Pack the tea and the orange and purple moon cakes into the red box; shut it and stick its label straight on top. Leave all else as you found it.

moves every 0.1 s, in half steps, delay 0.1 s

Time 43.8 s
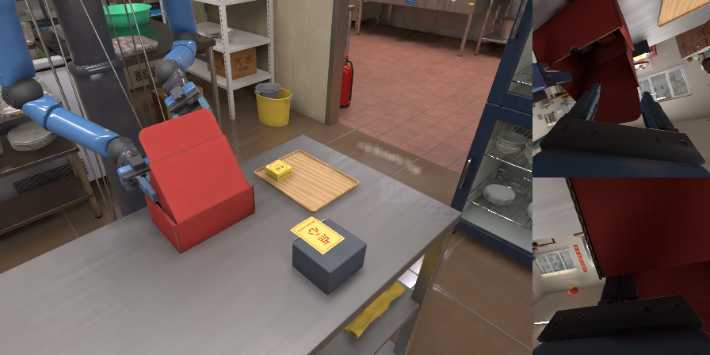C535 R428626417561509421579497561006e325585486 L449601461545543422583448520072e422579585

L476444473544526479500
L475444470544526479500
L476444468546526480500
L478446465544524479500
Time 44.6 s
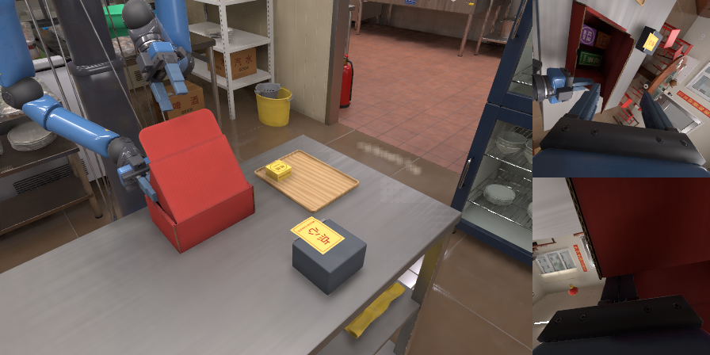C535 R428626417561509421579497561006e325585486 L440578444538574444560435453072e421585535

L499504417526512494500
L495520431524510502500
L492540457522506510500
L489556482522502514500
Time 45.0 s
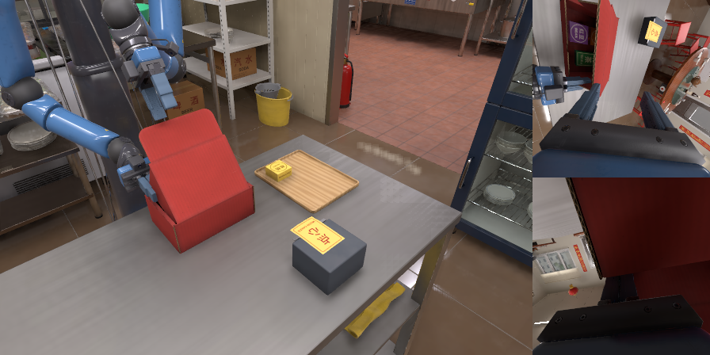C535 R428626417561509422579497561006e325585486 L439581428535583457553445436072e421580516

L487564502521500516500
L487566511521500519500
L489568512525500521500
L494570506527500522500
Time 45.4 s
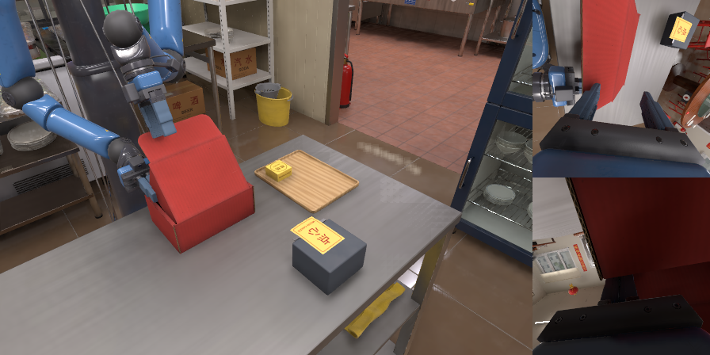C535 R428626417561508421579497561006e325585486 L436594428523593472559464428072e422578513

L500570500527500525500
L507566492527500525500
L513560485527500522500
L518554480523500520500
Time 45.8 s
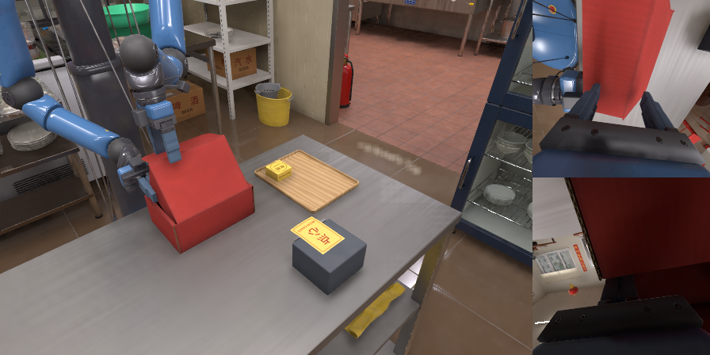C535 R428626417561509421579497561006e325585486 L436608427505600494563492423072e427574505

L519542479519500515500
L515528486513500510500
L507512492504500505500
hold
